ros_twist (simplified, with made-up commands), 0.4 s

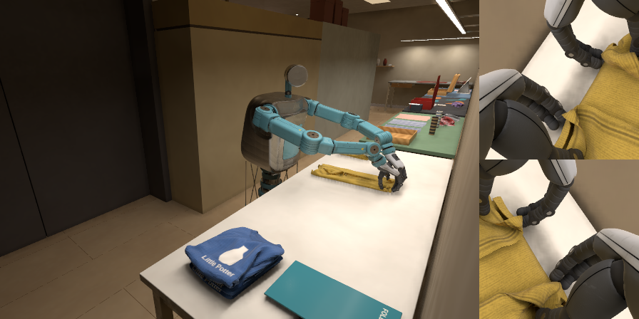R 698 -46 817, 0 0 -100, 92 39 0, 35, tips 15 22 124, 21 72 126, 4 73 125. L 699 67 819, 0 0 -100, -92 39 0, 35, tips 15 -22 124, 21 -72 126, 4 -72 125. Base. Camera 914 -1439 1413, -60 73 -34, 77 63 -1

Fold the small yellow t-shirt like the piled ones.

right_twist: {linear: {x: -0.006, y: -0.002, z: 0.000}, angular: {x: 0.00, y: 0.00, z: 0.00}}
right_gripper: {position: 0.023}
right_thumb: {thumb_x: 0.001, thumb_y: 0.017, thumb_z: 0.001}
right_index: {index_x: 0.000, index_y: -0.020, index_z: 0.000}
right_middle: {middle_x: 0.000, middle_y: -0.016, middle_z: 0.000}
left_twist: {linear: {x: -0.006, y: 0.002, z: 0.000}, angular: {x: 0.00, y: 0.00, z: 0.00}}
left_gripper: {position: 0.024}
left_thumb: {thumb_x: -0.001, thumb_y: -0.013, thumb_z: -0.001}
left_index: {index_x: 0.000, index_y: 0.020, index_z: 0.000}
left_middle: {middle_x: 0.000, middle_y: 0.015, middle_z: -0.002}
cmd_vel: {linear: {x: 0.000, y: 0.000}, angular: {z: 0.000}}
